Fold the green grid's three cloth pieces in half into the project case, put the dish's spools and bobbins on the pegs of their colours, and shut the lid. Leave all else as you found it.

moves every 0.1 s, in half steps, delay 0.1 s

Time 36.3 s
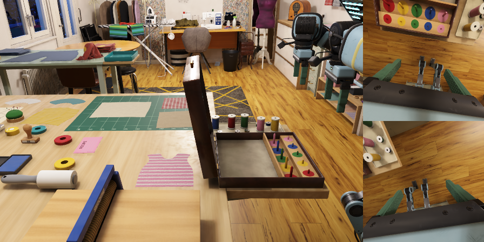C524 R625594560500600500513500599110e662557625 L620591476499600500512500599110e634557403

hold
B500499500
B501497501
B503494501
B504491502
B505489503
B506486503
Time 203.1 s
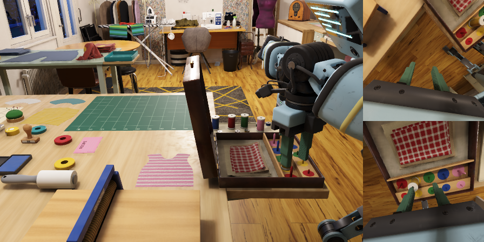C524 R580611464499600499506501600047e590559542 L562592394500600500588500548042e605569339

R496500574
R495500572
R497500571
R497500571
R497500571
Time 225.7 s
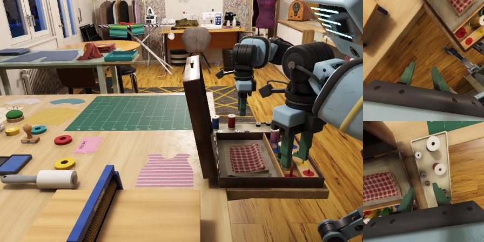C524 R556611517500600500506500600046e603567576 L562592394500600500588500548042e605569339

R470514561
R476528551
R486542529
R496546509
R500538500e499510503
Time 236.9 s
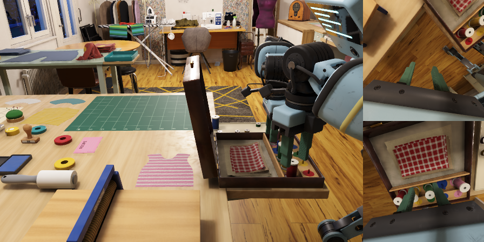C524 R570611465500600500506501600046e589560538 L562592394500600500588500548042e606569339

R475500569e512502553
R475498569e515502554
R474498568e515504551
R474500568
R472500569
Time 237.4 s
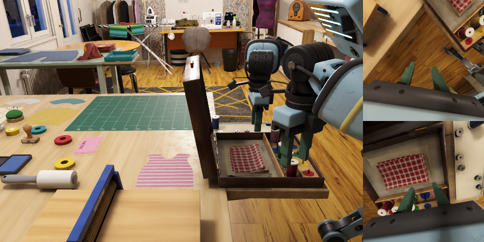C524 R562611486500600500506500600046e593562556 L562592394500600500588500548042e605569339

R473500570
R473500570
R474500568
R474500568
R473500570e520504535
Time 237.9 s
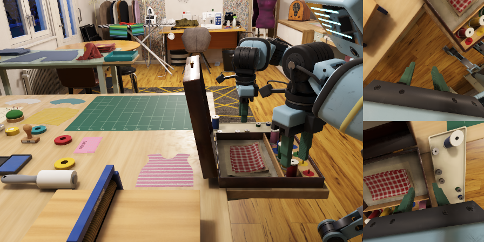C524 R554611505500600500506500600046e598566568 L562592394500600500588500548042e605569339

R472500569
R470498565
R463500560502502499500
R451500551
R443504542
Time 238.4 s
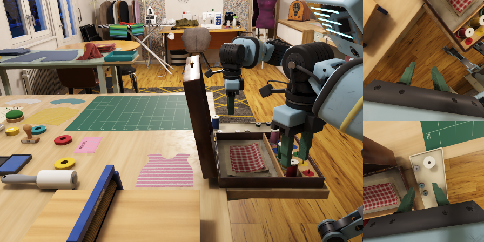C524 R544610522500600500507500600046e600568573 L562592394500600500588500548042e605569339

R445516533
R453530527
R472540516e493512495
R490546506500498500500
R500538500
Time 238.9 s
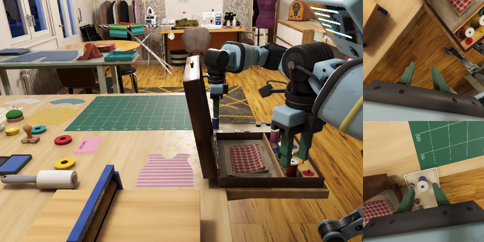C524 R534619528500600500506500600046e597572571 L562592394500600500588500548042e605569339

R502526499
R500512500
hold
hold
R500500500500500500496
hold
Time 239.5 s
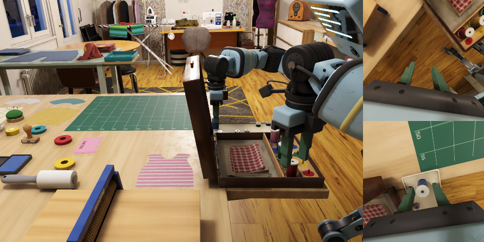C524 R534623528500600500506500600045e597574572 L562592394500600500588500548042e606569339

R500500500500500500496
R500500500500500500496
hold
R500500500500500500496
hold
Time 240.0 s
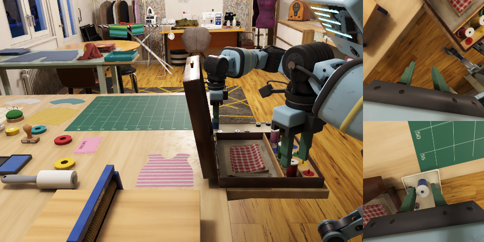C524 R534623528500600500506500600034e597574572 L562592394500600500588500548042e606569339

R500500500500500500496
hold
R500500500500500500496
hold
R500500500500500500496
hold
R500500500500500500505
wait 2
R500490500
R500478500
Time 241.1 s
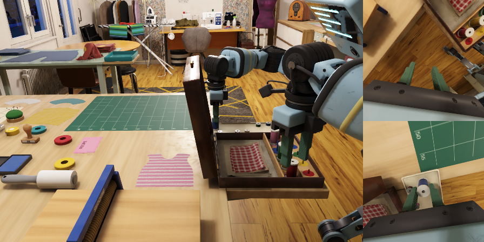C524 R534622528500600500506500600030e597574572 L562592394500600500588500548042e606569339

R499464498
R499452498
R502440499500502500500
R507434496e506466490
R526448485
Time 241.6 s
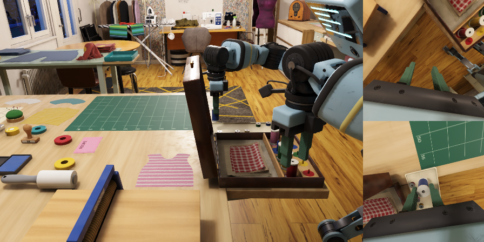C524 R534612528500600500506500600030e597570570 L562592394500600500588500548042e606569339

R546468472
R558484465
R560496459
R556500452e510488506
R551500448
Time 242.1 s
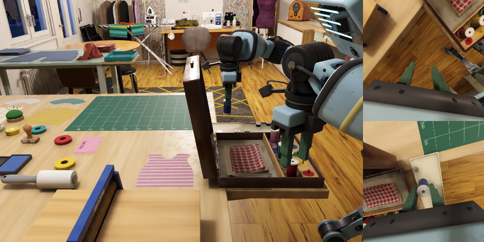C524 R547603520500600500507500600030e601565572 L562592394500600500588500548042e605569339

R549500444500500500500
R548500443
R548500443
R546500444
R545500442
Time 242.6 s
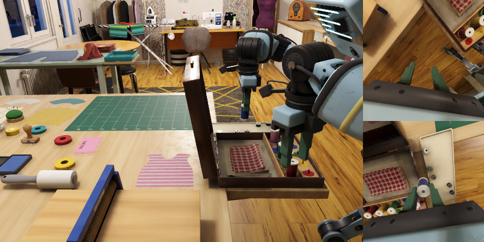C524 R562604504500600501507499600030e600561568 L562592394500600500588500548042e605569339

R545500442e492482474
R548500443e493480472
R546500444498500501500e491484468
R545500442e490486466
R546500444e491484464
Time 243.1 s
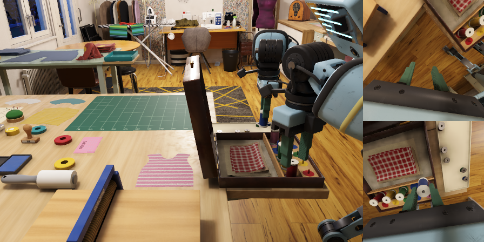C524 R573604489500600501507499600030e598557562 L562592394500600500588500548042e605569339

R540506452e492486466
R530514464
R516518479
R505520493
R500512500
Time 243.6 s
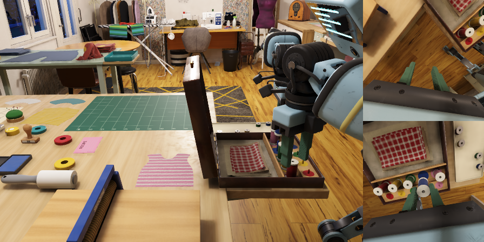C524 R583606478500600500507500600030e595555554 L562592394500600500588500548042e605569339

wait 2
R500500500
hold
R500502500
R500504500
R499506503
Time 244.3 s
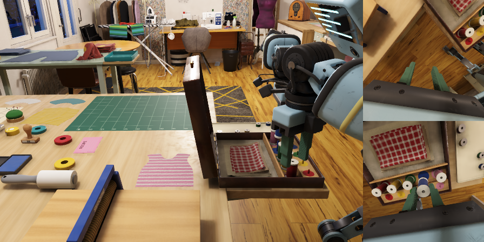C524 R583608478500600500507500600030e595556554 L562592394500600500588500548042e605569339

R499506503
R501508502
R501510502
R500512500
R500512500
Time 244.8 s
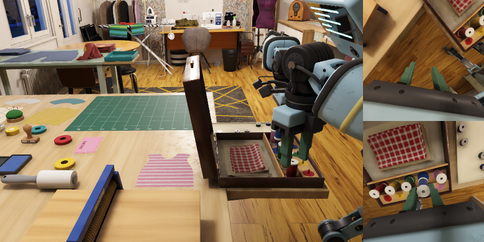C524 R583610478500600500507500600030e595557554 L562592394500600500588500548042e605569339

R500510500
R500510500
R500512500
R500512500
R500510500
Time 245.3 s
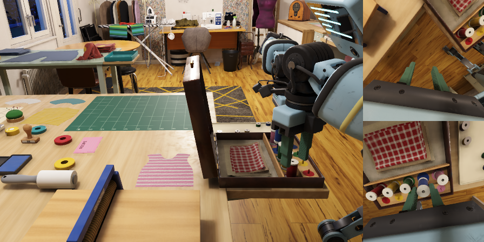C524 R583614478500600500507500600030e594559554 L562592394500600500588500548042e605569339

R500510500
R500510500
R500510500
R500512500
R500512500
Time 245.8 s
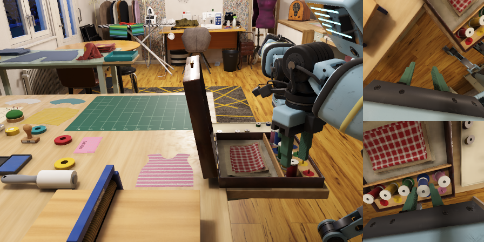C524 R583616478500600500507500600030e593560554 L562592394500600500588500548042e605569339

R500510500
R500510500
R500512500
R500512500
R500510500
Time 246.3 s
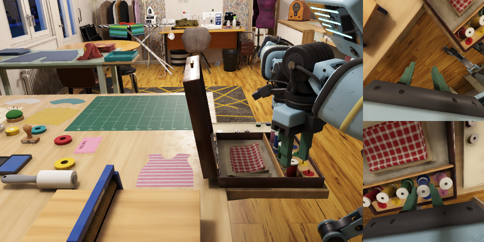C524 R583619478500600500507500600030e593561554 L562592394500600500588500548042e605569339

R500510500
R500510500
R500508500
R502504499
R500500500
hold
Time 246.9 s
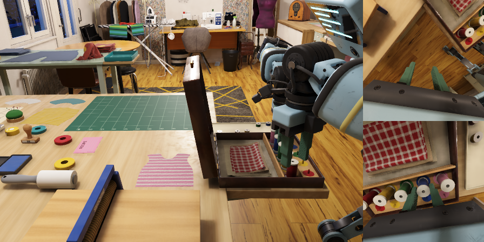C524 R582622479500600500507500600030e592563554 L562592394500600500588500548042e605569339

hold
hold
hold
hold
R502500499500500500510
R502500499500500500508
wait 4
R500490500500498500500
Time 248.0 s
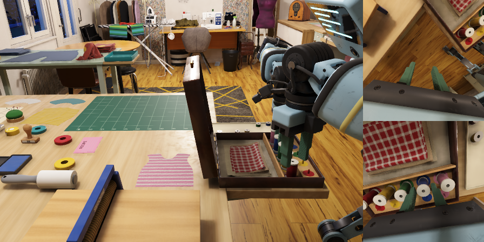C524 R583622478500600500507500600038e592563554 L562592394500600500588500548042e605569339

R498480501500496500496
R499468505500494500500
R501462513499492498500
R500472525499482498496
R502488536500472500500
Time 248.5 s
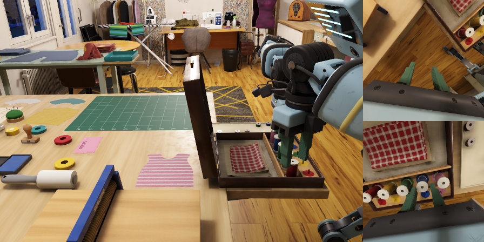C524 R583614480500600500500500600030e594561558 L562592394500600500588500548042e605569339

R504498544500468500500
R504502548500466500500
R505502550500466500500
R505502550502468499500
R504502548502468499500e522514543
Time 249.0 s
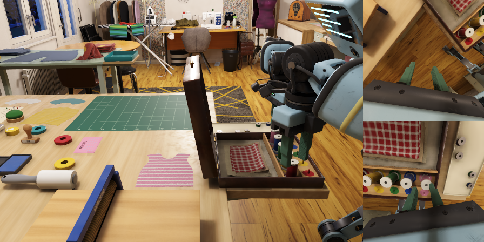C524 R584614493500600499469501595030e599566570 L562592394500600500588500548042e605569339

R504502548500466500500e526510542
R505502550500466500500
R505504550502468499500
R504504548502468499500
R504502548502466499500
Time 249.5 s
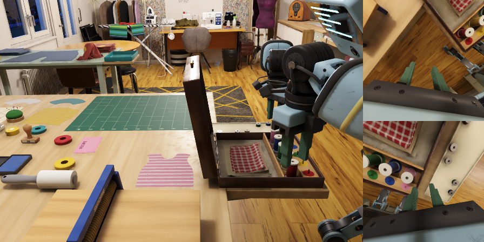C524 R585615507500600500441500581030e606570582 L562592394500600500588500548042e606569339

R504502548500468500500
R505502550500468500500
R505502550502468499500
R504502548501468497500
R504502548499466498500
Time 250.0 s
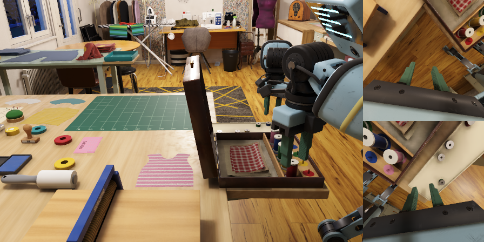C524 R587615520500600500419500558030e615575591 L562592394500600500588500548042e606569339

R504502548500466500500
R505506545502468499500e536512528
R505510541502468499500e535512526
R502520531500466500500e526516517
R501530518500468500500e516518512
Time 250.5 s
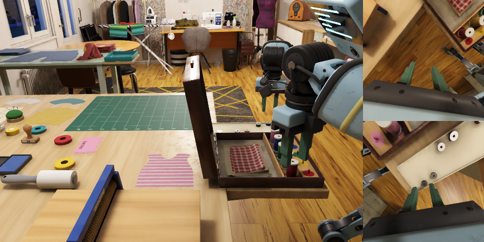C524 R588617532500600500406500533030e624579598 L562592394500600500588500548042e606569339

R502536508500472500500e508518507
R499532503500476500500e506514506
R500524500500482500500
R500516500500488500500
R500508500
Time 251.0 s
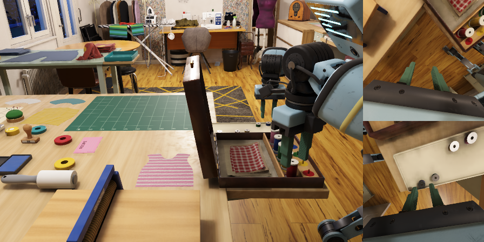C524 R588625534500600499400500508030e626583600 L562592394500600500588500548042e605569339

hold
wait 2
R500502500
R502504499
R502506499
R503506498
